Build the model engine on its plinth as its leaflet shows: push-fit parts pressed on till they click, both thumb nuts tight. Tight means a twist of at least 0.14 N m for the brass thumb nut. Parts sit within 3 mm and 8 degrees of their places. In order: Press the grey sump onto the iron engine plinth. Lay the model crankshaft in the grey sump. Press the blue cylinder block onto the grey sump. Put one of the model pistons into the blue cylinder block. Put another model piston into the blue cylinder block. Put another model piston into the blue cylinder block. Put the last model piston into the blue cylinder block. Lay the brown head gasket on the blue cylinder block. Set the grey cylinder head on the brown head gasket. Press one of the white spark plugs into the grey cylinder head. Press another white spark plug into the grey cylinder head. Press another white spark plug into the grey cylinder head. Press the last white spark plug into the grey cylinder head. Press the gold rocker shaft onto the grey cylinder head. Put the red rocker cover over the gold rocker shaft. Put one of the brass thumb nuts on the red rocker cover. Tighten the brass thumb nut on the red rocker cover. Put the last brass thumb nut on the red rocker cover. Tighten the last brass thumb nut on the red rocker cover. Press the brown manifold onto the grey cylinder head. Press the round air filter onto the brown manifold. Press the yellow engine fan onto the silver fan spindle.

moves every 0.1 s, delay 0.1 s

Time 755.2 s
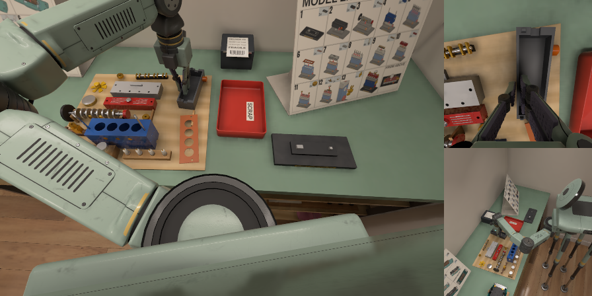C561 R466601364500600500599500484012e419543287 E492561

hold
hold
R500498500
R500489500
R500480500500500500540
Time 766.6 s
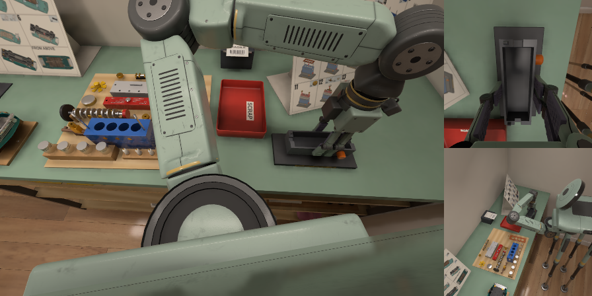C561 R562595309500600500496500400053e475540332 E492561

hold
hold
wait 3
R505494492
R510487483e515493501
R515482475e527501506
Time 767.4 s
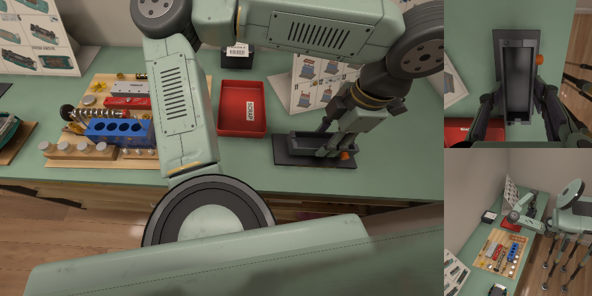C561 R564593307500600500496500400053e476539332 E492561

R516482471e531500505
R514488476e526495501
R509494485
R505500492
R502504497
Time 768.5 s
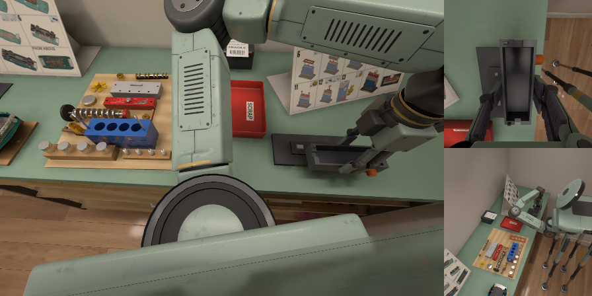C561 R571589295500600500496500400053e490537334 E492561

hold
R494502510
R488504520
R484504527
R484503528
R487504522
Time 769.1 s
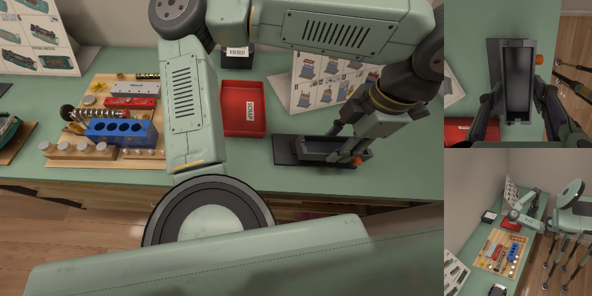C561 R566590304501600499496500400053e482540334 E492561

R492506513
R496508506
R499508502
R500506500
R500505499
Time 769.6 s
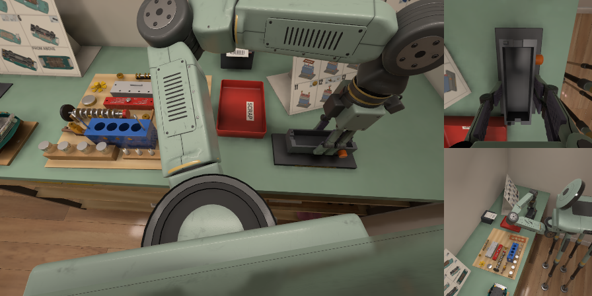C561 R562594309500600500496500400053e476544334 E492561

R500505500
R500505500
R500505500
R500506500
hold
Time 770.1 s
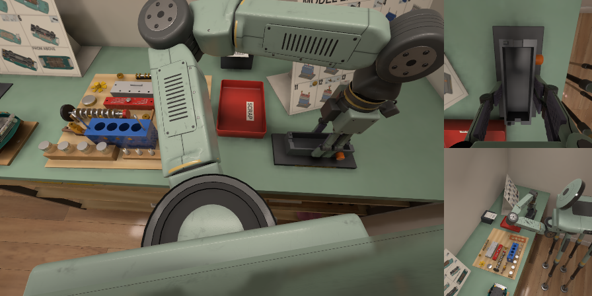C561 R562597309500600500495500400053e476545335 E492561

hold
R500506501
R500509501
R500513501
R500515501
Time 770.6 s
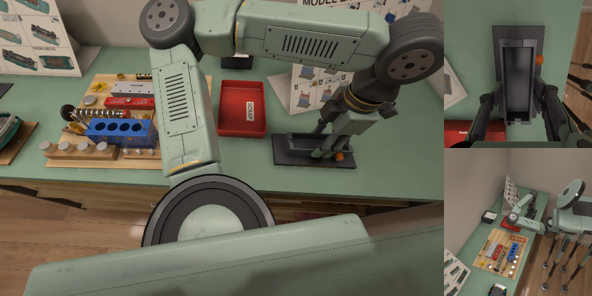C561 R563597309500600500495500400053e477545335 E492561

R500515501
hold
R500508501
R500502501
R500498501
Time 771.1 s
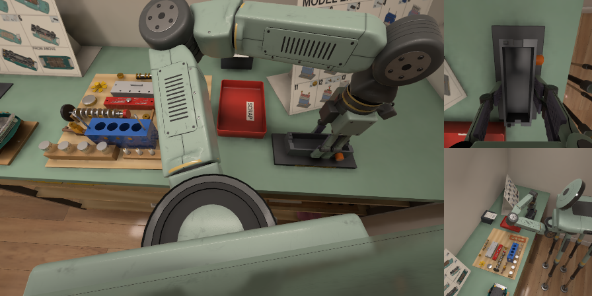C561 R563598309501600500495500400053e476546335 E492561

R500495501
hold
hold
R500497501
R500500501500500501515
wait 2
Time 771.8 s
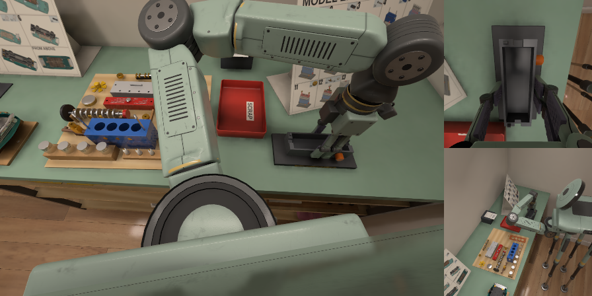C561 R563598309501600500495500400054e476546335 E492561

hold
hold
hold
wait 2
R500487500
R498475501500500500478
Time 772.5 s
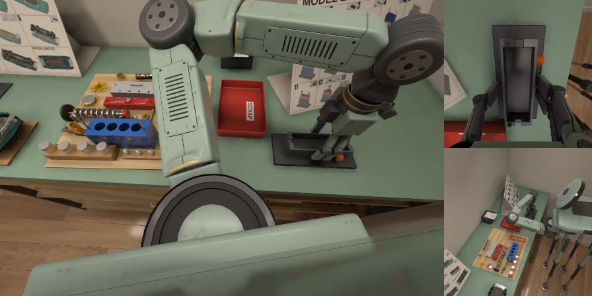C561 R562598309500600500495500400068e476545335 E492561

R490475505e489495496
R479481512e478502495
R467487519500500500500
R458492523
R453495523e448499476
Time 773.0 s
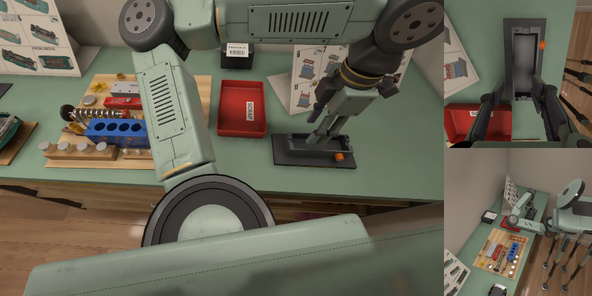C561 R553587314500600500495500400047e467544332 E492561

R451497522e448495470
R450498521e450494465
R450499521e455501466
R450499520e458502464
R450499518500499500500e464500462
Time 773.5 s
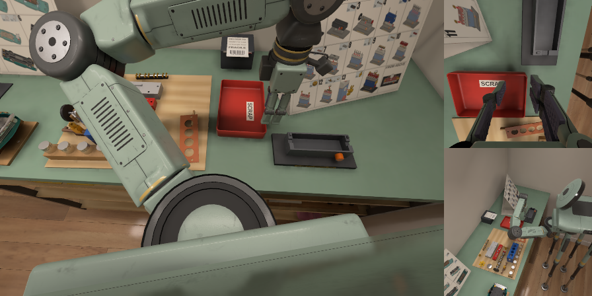C561 R526585326501600500495500400046e439545315 E492561

R449499517e466497458
R449499516e471497459
R448500515e476495458
R448500513e479496459
R447499512500499501500e482501463
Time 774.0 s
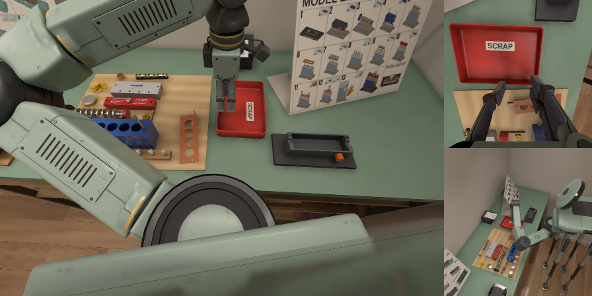C561 R498584335501600500496500400046e421545292 E492561

R448499511e486496463
R446500510e488498465
R447500507e489506471
R447500506e492501471
R446499505501499501500e495494470
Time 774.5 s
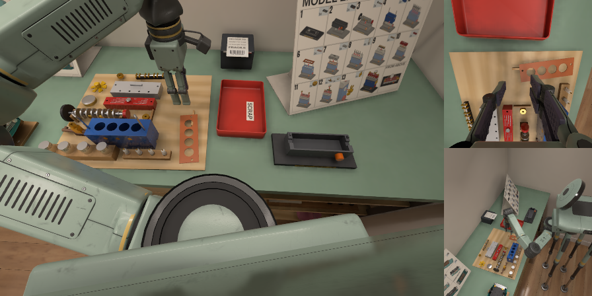C561 R468584341501600500497500400046e413545273 E492561

R445499503e496498474
R447500502
R446500501e498499479
R446499498e501491479
R445498495500499501500e500495481
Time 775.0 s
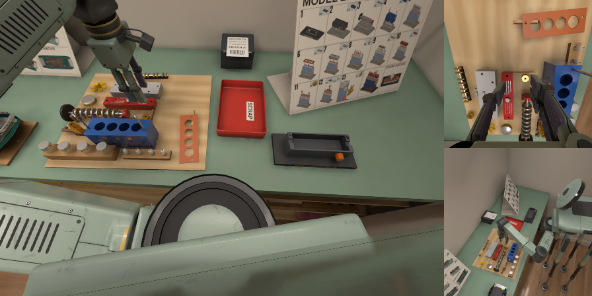C561 R439584342501600500498500400046e411545259 E492561

R446499494
R449500492
R453501490
R464503491
R476504494
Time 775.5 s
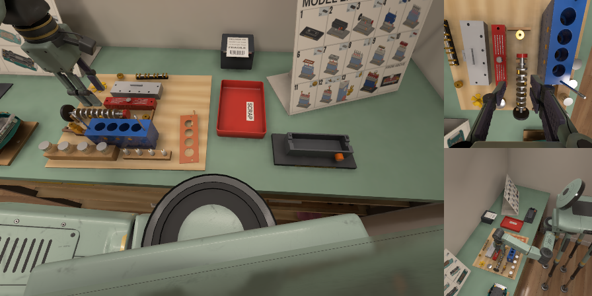C561 R413584338501600500498500400046e410546251 E492561

R489504497
R497504499
hold
hold
hold
